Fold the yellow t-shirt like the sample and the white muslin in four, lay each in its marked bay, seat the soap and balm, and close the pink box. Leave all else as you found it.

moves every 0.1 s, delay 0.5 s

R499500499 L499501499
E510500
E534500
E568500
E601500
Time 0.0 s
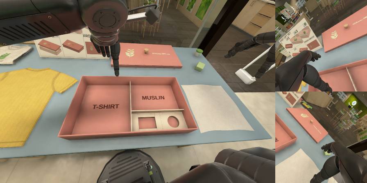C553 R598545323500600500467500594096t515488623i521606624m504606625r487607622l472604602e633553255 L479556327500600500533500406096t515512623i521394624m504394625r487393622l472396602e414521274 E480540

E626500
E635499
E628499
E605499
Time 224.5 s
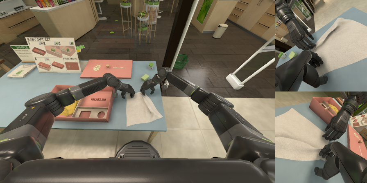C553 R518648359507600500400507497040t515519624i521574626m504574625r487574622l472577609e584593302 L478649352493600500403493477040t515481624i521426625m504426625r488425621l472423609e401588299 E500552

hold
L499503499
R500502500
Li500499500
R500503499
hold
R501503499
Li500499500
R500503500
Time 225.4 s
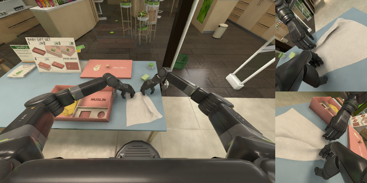C553 R518648359507600500400507497040t515519624i521574626m504574625r487574622l472577609e584593302 L479649352493600500403493476039t515481624i521426626m504426625r488425621l472423609e401588299 E500552

R500502500
hold
R501502499
R500503499
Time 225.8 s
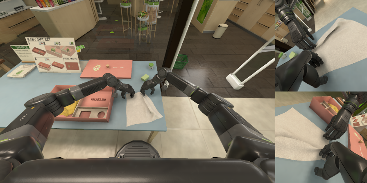C553 R518649359507600500400507497040t515519624i521574626m504574625r487574622l472577609e584593302 L478649352493600500403493476039t515481624i521426625m504426625r488425621l472423609e401588299 E500552

Ri500499500
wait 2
R502503500
R504502500
R506502500
R508502500
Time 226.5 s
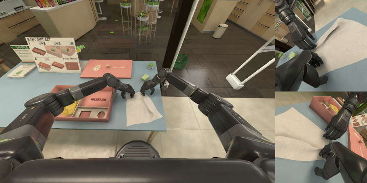C553 R518649359507600500400507497039t515519624i521574625m504574625r487574622l472577609e584593302 L478649352493600500403493476040t515481624i521426625m504426625r488425621l472423609e401588299 E500552

R509502501
R509502501
R510501501
R510501501
R511501501
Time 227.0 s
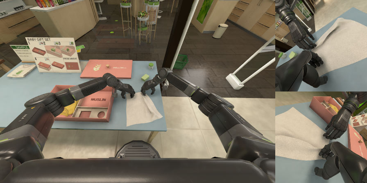C553 R519649359507600500400507497039t515519624i521574625m504574625r487574622l472577609e584593301 L479649352493600500403493476040t515481624i521426625m504426625r488425621l472423609e401588299 E500552

R510501501
R511501501
R511501501
R511501501
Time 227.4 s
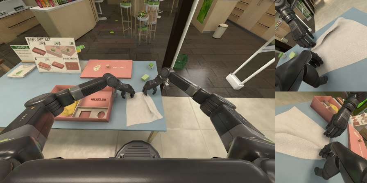C553 R523650360507600500400507497039t515519624i521574625m504574625r487574622l472577609e586593301 L479649352493600500403493476040t515481624i521426625m504426625r488425621l472423609e401588299 E500552

R511502501
R510502501
R510502500
R510502500
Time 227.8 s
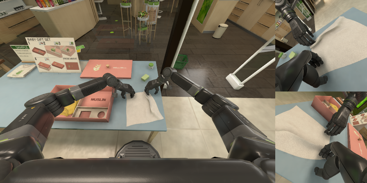C553 R527650360507600500400507497039t515519624i521574625m504574625r487574622l472577609e588593300 L478649352493600500403493476040t515481624i521426625m504426625r488425621l472423609e401588299 E500552

R510502500
R509502501
R508501501500499499500i501500499
R507501500
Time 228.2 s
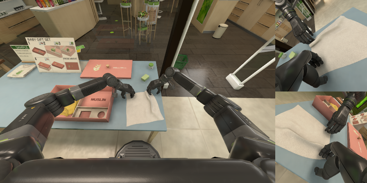C553 R531650361507600500400507497039t515519624i521574625m504574625r487574622l472577609e590592299 L478649352493600500403493476040t515481624i521426625m504426625r488425621l472423609e401588299 E500552

R507501500
R505501500i500500501
Ri499500501
hold
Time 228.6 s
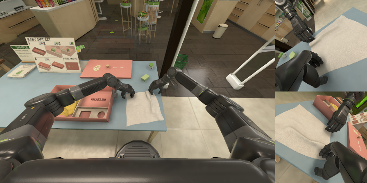C553 R535650361507600500400507497039t515519624i521574625m504574625r487574622l472577609e591592298 L478649352493600500403493476040t515481624i521426625m504426625r488425621l472423609e401588299 E500552

hold
R501502500
R502502500
R504501500500501500500
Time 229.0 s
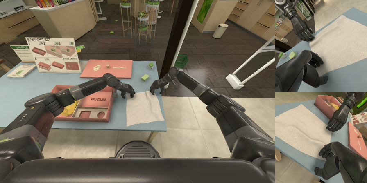C553 R537650362507600500400507496039t515519624i522574625m504574625r487574622l472577609e592592298 L478649352493600500403493476040t515481624i521426625m504426625r488425621l472423609e400588299 E500552

R506501500
R507502500
R507501500
R506502500
R505502500
R503501500
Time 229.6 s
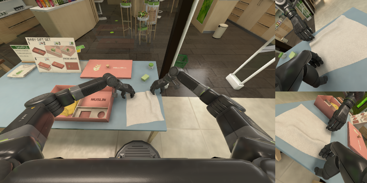C553 R538650362507600500400507497039t515519624i521574625m504574625r487574622l472577609e592592298 L478649352493600500403493476040t515481624i521426625m504426625r488425621l472423609e401588299 E500552

R502501500
hold
Li500500501
hold
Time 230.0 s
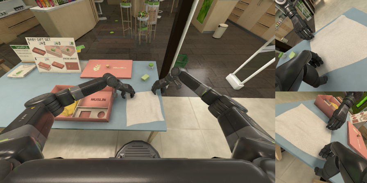C553 R540650362507600500400507497039t515519624i521574625m504574625r487574622l472577609e593591297 L478649352493600500403493476040t515481624i521426625m504426625r488425621l472423609e400588299 E500552

L499502500
R500496500500500501500 L499498500500500500500i500499500
R500491500 L499493499
R500485500500500502500 L499487499500500499500i500500499
R500483499500500502500 L500483499500501498500
R501482499500500502500 L500483499
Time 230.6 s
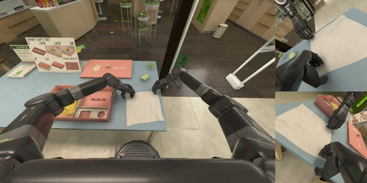C553 R541650362507600500400507497040t515519624i521575626m504574625r487574622l472577609e593591297 L479649352493600500403493476039t515481624i521426626m504426625r488425621l472423609e401588299 E500552

R500482499500500502500 L502483496500502498500
R494483498500499502500 L507484486500503498500
R489484498500499502500 L514484475500504498500
R483486497500498502500 L522487462500504498500
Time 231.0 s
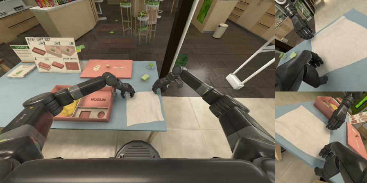C553 R541645362505600500400505497039t515519624i521574626m504574625r487574622l472577609e595590297 L478646352494600500403494476040t515481624i521426625m504426625r488425621l472423609e399586299 E500552

R480488498 L526489455499504498500
R479491498500498501500 L527491452499504498500
R482494498500498501500 L524493458500504499500e502501501
R489497498 L515497473
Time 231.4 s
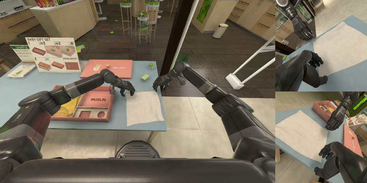C553 R541639362503600500400503497039t515519624i521574626m504574625r487574622l472577609e596588297 L479640350497600500402497479039t515481624i521426625m504426625r488425621l472423609e398585298 E500552

L507499489
hold
hold
hold
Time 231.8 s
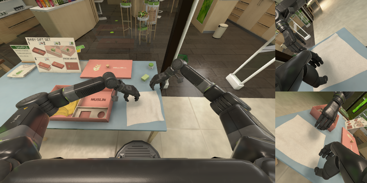C553 R533634361501600500400501495039t515519624i521574626m504574625r487574622l472577609e594588299 L489634334499600500401499484039t515481624i521426625m504426625r488425621l472423609e396586297 E500552

R492501498i500499500r500498500l500498500 L506501493t501498500r500502500l500502500
R483501498t500507499i500495499m500498499 L513501486500501500500t501490499i500504500m500502500
R475502497500499500500t500501500i500498500m500498500 L518502479t501497500i500501500m501500500
R473503498500498500500t500505500i500497500 L520503478500501500500t501491498i500505499m500503500
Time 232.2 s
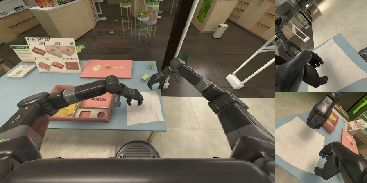C553 R530633361500600500400500493039t515519624i521574626m504574625r487574622l472577609e592588300 L493633328499600500401499486039t515481624i521426625m504426625r488425621l472423609e397586298 E500552

R471504497t501512498i500494499m500497500 L521505477499501499500t500504500i500499500m500501500
R471505497501499501500t500499500i500501500m500500501e485501507 L521505478i500499500
R472507497501499501500t499495501m500501500e485502507 L521507478i500498501
R474509498e484502506 L520508479500501500500
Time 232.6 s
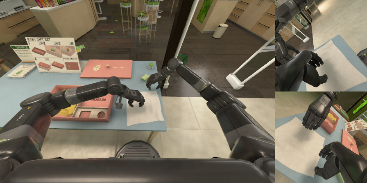C553 R526633361500600500400500494034t515522624i521571625m504573625r488573622l472575609e591588301 L496633324499600500401499487033t515475624i521428625m504427625r488427621l472425609e398586298 E500552

R478510498500499500500 L516510482
R482510498500499500500t500499500 L513510485
R488512498 L508512489
R493512498 L506512494
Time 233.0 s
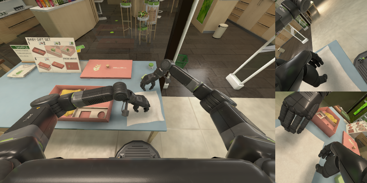C553 R515635360500600500400500491028t516527623i521569625m504571625r488572622l472575609e585590303 L504635316500600499401500488034t515477624i521428625m504428625r488427621l472425609e403590299 E500552

R498513499 L502513498
R499514499 L501514498500501500500
R500515500 L500515499
R500515500 L500515499
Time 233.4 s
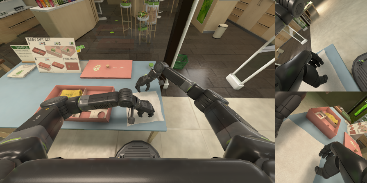C553 R506639359500600500401500490035t515522624i521572625m504572625r488572622l472575609e578591305 L511639309500600499401500489035t515478624i521428626m504428625r488427621l472425609e409595299 E500552

R500515500 L499515500
R500513499 L500513500
R500508499 L500508500501500501500
hold
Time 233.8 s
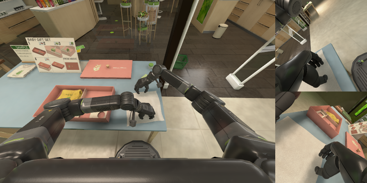C553 R506644359500600500401500490035t515521624i521572625m504572625r488572622l472575609e576593305 L511644308500600499401500490035t515478624i521428626m504428625r488427621l472425609e410597298 E500552

L500501499
hold
R500501500
hold
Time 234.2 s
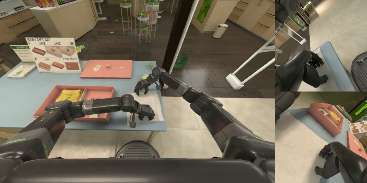C553 R506649359500600500401500490035t515521624i521572625m504572625r488572622l472575609e575595304 L511649308500600499401500490035t515478624i521428626m504428625r488427621l472425609e410599297 E500552

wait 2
R500502499 L500502500
R500504499 L500504500
R500505499 L500505499
R500504500 L500504499
R500504500 L499504499
R500504500 L499504499
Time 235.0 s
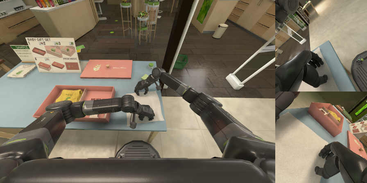C553 R506649359500600500401500490035t515521624i521572625m504572625r488572622l472575609e575595304 L511649309499600500401499490035t515478624i521428626m504428625r488427621l472425609e411599297 E500552

R500505500
hold
R500504499
hold
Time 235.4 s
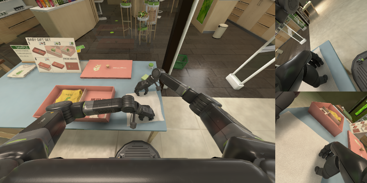C553 R506650359500600500401500490035t515522624i521572625m504572625r488572622l472575609e575595304 L511650309499600500401499490035t515478624i521428625m504428625r488427621l472425609e411600297 E500552

hold
Rt500502500i500498500m500498500r500497500l500497500 Lt500498500i500503500m500502500r500502500l500503500
Rt500504500i500495500m500496500r500495500l500495500 Lt500496500i500505500m500504500r500504500l500505500
Rm500496500r500495500l500494500 Lr500504500l500505500
Rt500504500i500495500m500496500r500495500l500495500 Lt500497500i500505500m500504500r500504500l500505500
Rt500504500i500495500m500496500r500495500l500495500 Lt500497500i500505500m500504500r500504500l500505500
Rt500504500i500495500m500496500r500495500l500495500 Li500505500m500504500r500504500l500505500
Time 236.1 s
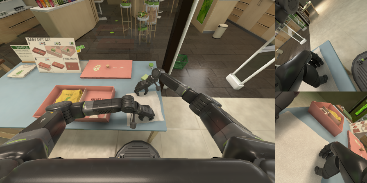C553 R506650359500600500401500490035t515521624i521571625m504572625r488572622l472575609e575595304 L511650309500600500401500490035t515478624i521429625m504428625r488427621l472425609e411600297 E500552

Rt500505500i500495500m500496500r500495500l500495500 Lt499497500i500505500m500504500r500504500l501505500
Rt500505500i500495500m500496500r500495500l500495500 Lt499497500i500505500m500504500r500504500l501505500
Rt500505500i500495500m500496500r500495500l500495500 Lt500497500i500505500m500504500r500504500l500505500
Rt500506500i500494500m500496500r500495500l501495500 Lt500496500i500505500m500504500r500504500l500505500
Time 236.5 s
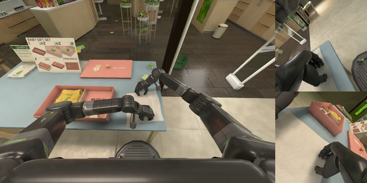C553 R506650360500600500401500490028t515524624i521566625m504567625r488566622l472568609e575595304 L511650309500600500401500490026t516474624i521433625m504433625r488432621l472432609e411600297 E500552

Rt500506500i500494500m500496500r500495500l501495500 Lt500496500i500505500m500504500r500504500l500505500
Rt500506500i500494500m500496500r500494500l500495500 Lt500496500i500506500m500504500r500504500l500505500
R501504499t500506499i500494499m500496500r500494500l500495500 Lt500496500i500506500m500504500r500504500l500505500
Rt500506500i500493499m500496500r500494500l500495500 Lt500496500i500506499m500504500r500504500l500505500
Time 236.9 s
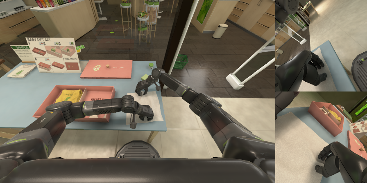C553 R506650360500600500401500490019t515527624i521560626m504562625r488559622l472561609e575595304 L511650309500600500401500490017t515471624i521439626m504438625r488437621l473438609e411600297 E500552

Rt500506500i500494499m500495500r500495500l500495500 Lt500496500i500506499m500505500r500504500l500505500
Rt500505500m500495500 Lt500496500i500505499m500505500r500504500
Rt500507499m500495500 Lt500495500m500505500r500505500
Rt500503499i500499500m500495500 Lt500495500m500505500r500505500
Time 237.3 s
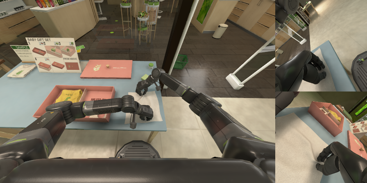C553 R506650360500600500401500490009t515532625i521554626m504558625r487554622l472556609e575595304 L511650309500600500401500490008t515467624i521445626m504443625r488442621l472444609e411600297 E500552

Rt501510497i500496498m500499499 Lt500494500r500505500
Rt502522492i499489495m500497497 Lt500492499
Rt504532486i498483492m500494496 Lt500491499
Rt504534484i497481492m501492496 Lt501490497i500503499m500502499l500501500
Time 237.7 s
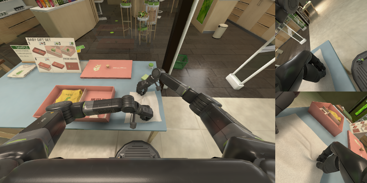C553 R506650360500600500401500490000t515536625i521549625m504551625r487547622l472549609e575595304 L511650309499600500401499490000t515463625i521451625m504449625r488448621l472450609e411599297 E500552

L500504500t502480492i499510496m501505497
Lt504470485i498516492m501508495
R500504500 L500503499t504468483i497519491m501509495
hold
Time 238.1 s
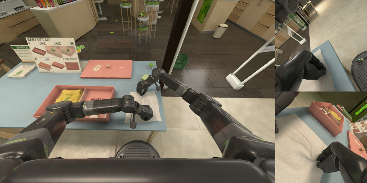C553 R506650360500600500401500490000t515537625i522550625m504550625r487547622l472549609e575595304 L511650309499600500401499490000t515461626i521451625m504453626r488453622l472451609e411599297 E500552

L500503499t505472485
hold
hold
Li496518492
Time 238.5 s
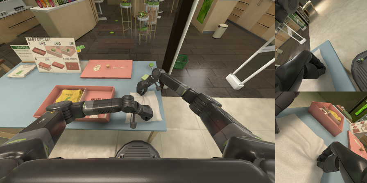C553 R506650359500600500401500490000t514539625i521550625m505550625r487547622l472549609e575595304 L511650309499600500401499490000t514456624i522450626m504453625r488453622l472451609e411599297 E500552

hold
hold
hold
hold
hold
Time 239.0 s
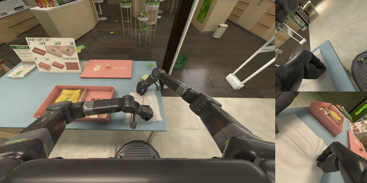C553 R506650359500600500401500490000t514539625i521550625m505550625r487547622l472549609e575595304 L511650309499600500401499490000t514454623i523451625m503454625r488453622l472451609e411600297 E500552

hold
hold
hold
hold
R500505499
hold
R500504499
hold
hold
hold
hold
hold
hold
hold
hold
hold
hold
R500505500
hold
R500504499
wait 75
L499500500
L499498500499500499500
L499496500
L498495500
hold
hold
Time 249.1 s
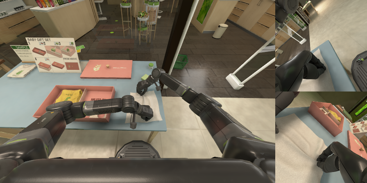C553 R506650359500600500401500490000t514539625i521550625m505550625r487547622l472549609e575595304 L511650309499600500401499490000t514454623i522451625m503454625r488453622l472451609e411600297 E500552

Lt501503501i499499500m501496500r500496500l500496500
Lt501504501i499498501m500496501
Li500499500
Lt500499499i500502499m500499500
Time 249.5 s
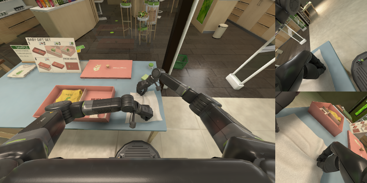C553 R506650359500600500401500490000t514539625i521550625m505550625r487547622l472549609e575595304 L511648309500600499401500490000t514454623i522451625m503454625r488453622l472451609e410599297 E500552

Lt500499499m500499500r500499500l500499500
L499500501t500505501i501495501m500493501r499493501l499493501
L497500502501500499500t500517501i500485501m499487501r499483501l499487501
L496499502t500521501i500483500m500478501r500480501l500480500
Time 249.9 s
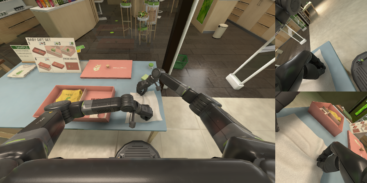C553 R506650359500600500401500490000t514539625i521550625m505550625r487547622l472549609e575595304 L511648309500600499401500490000t514457624i522448626m504451625r488450621l472448609e410599297 E500552

L496500501t500518499i499483499m501484499r501488499
L497500501m501490499r501492499l502492499
L497502502t501503500i499495499l501496499
L498503501
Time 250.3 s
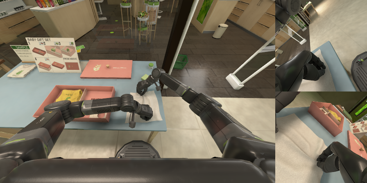C553 R506650359500600500401500490000t514539625i521550625m505550625r487547622l472549609e575595304 L510648309500600499401500490000t514460624i523446626m503446626r487445622l471443610e410599297 E500552

L498504501i499500500
L499505500
L499505500
L500504500
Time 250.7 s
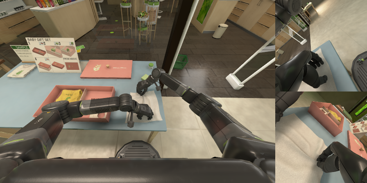C553 R506650359500600500401500490000t514539625i521550625m505550625r487547622l472549609e575595304 L509648309501600500401501490038t514480624i522426626m504427625r488428622l472426609e408598296 E500552

hold
hold
hold
L500502499
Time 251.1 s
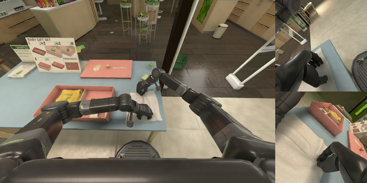C553 R506650359500600500401500490000t514539625i521550625m505550625r487547622l472549609e575595304 L508649310501600500401501490039t515480625i521426625m504426625r488426622l472424609e408598296 E500552

L500504499
L500505500
L500506500
L499506500
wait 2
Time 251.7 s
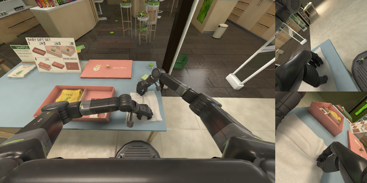C553 R506650359500600500401500490000t514539625i521550625m505550625r487547622l472549609e575595304 L508649310501600500401501490039t515480625i521426625m504426625r488426622l472424609e408599296 E500552

L499505500
Li501500500
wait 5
L499506500500500501500
Li499499500
hold
hold
L499505500
hold
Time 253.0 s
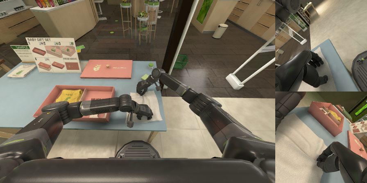C553 R506650360500600500401500490000t514539625i521550625m505550625r487547622l472549609e575595304 L509650310501600500401501490039t515480624i521427625m504427625r488426622l472424609e408599296 E500552

hold
Lt499496500i500502501m500503500r500503500l500504500
Lt500494500i500504500m500505500r500505500l500506500
L499506500i500505500m500505500r500505500
Lt500495500i500506500m500505500r500505500l500505500
Lt500495500m500505500r500505500l500505500
Lt500495500i500505500m500505500r500505500l500505500
L498505499t500495500i500506500m500505500r500505500l500505500
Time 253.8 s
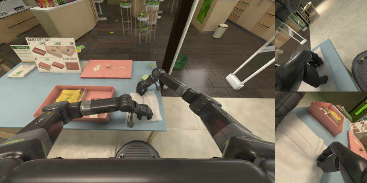C553 R506650360500600500401500490000t514539625i521550625m505550625r487547622l472549609e575595304 L509650310500600500401500490038t515480625i521427625m504427625r488427622l472425609e408599296 E500552

Lt500494500i500506500m500505500r500505500l500505500
Lt500494500i500506500m500505500r500505500l500505500
L499506499t500494500i500506500m500505500r500505500l500505500
Lt500494500i500506500m500505500r500505500l501505500
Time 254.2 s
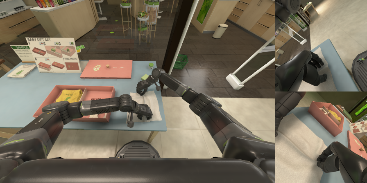C553 R506650360500600500401500490000t514539625i521550625m505550625r487547622l472549609e575595304 L509650310501600500401501490026t515474625i521431626m504434625r488434622l472432609e408599296 E500552

Lt500493500i500507500m500505500r500505500l501505500
Lt500493499i500507499m500505500r500505500l500505500
Lt500491499i500507499m500505500r500505500l500505500
L499506500t500490499i500506499m500506500r500505500l500505500
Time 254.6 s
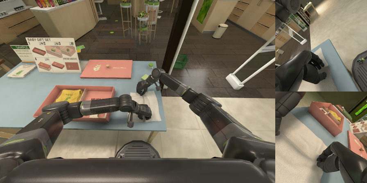C553 R506650359500600500401500490000t514539625i521550625m505550625r487547622l472549609e575595304 L509650310501600500401501490015t515468625i521437626m504440625r488440622l472439609e408599296 E500552

L500505500i500505500m500506500r500505500l500504500
Lt500494498m500503499
Lt502480494i499509497m501506497
Lt503467487i499514494m501509495
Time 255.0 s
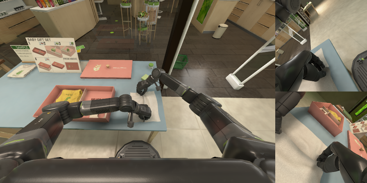C553 R506650360500600500401500490000t514539625i521550625m505550625r487547622l472549609e575595304 L509650310500600500401500490003t515464626i521445626m504447626r488446622l472445609e408599296 E500552

Lt504459482i498518492m501511494
hold
Lm501512494
hold
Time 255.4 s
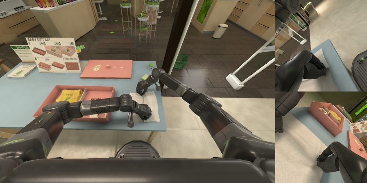C553 R506650360500600500401500490000t514539625i521550625m505550625r487547622l472549609e575595304 L509649310500600500401500490000t515464627i521449626m504450627r488452622l472450609e408599296 E500552

hold
Lt503461482
hold
hold
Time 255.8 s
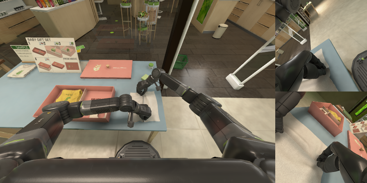C553 R506650359500600500401500490000t514539625i521550625m505550625r487547622l472549609e575595304 L509650310500600500401500490000t515462626i522450626m504449627r488453622l472451609e408599296 E500552

R500502500 L499503498
R500499500 L499500498
R500496500 L499497499499501501500
R501492500500501500500 L499494499
R501490500 L500491500
R501489500500501500500 L501489499500501500500
